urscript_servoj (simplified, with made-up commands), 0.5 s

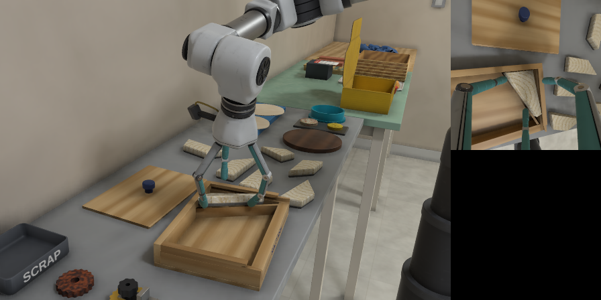R joints 75 1 -99 86 -116 94 25, 422 98 53, 17 -25 -95, -46 -87 15, 90, tips 0 -54 200, 42 24 199, -45 25 199. Torso joints 483. Base. Camera 97 818 463, 39 -84 -37, -90 -43 4
servoj([1.3007, 0.0137, -1.7343, 1.5042, -2.0231, 1.6436, 0.4433])
rq_move(124)
set_thumb([0.000, -0.054, 0.200])
set_index([0.042, 0.024, 0.199])
set_middle([-0.045, 0.025, 0.199])
set_torso([0.483])
set_base([0.000, 0.000, 0.0000])

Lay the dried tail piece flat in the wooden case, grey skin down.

servoj([1.3033, 0.0225, -1.7343, 1.5038, -2.0225, 1.6408, 0.4354])
rq_move(126)
set_thumb([0.000, -0.052, 0.199])
set_middle([-0.043, 0.026, 0.199])
